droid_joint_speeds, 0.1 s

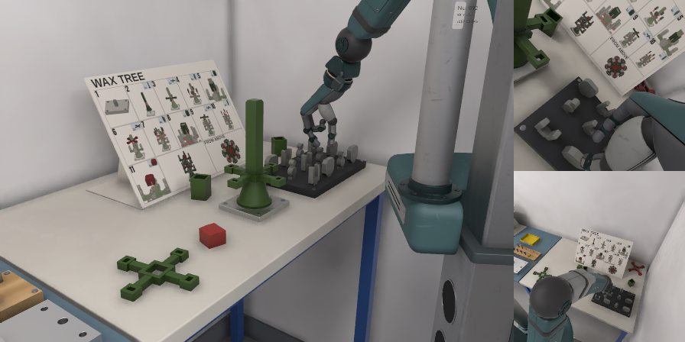R joints -45 13 128 14 -17, 364 307 908, -1 -25 -97, 51 83 -22, 10, tips 15 29 125, 15 65 125, 7 43 74. Torso joints 580. Base. Camera -727 365 1220, 94 8 -34, 9 -100 1

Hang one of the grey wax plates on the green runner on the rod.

[0.03, 0.25, 0.04, -0.25, -0.04, 0.89, 0.000, 0.000, 0.000, 0.000, 0.000, 0.000, 0.000, 0.000, 0.000, 0.000, 0.000, 0.000, 0.00]
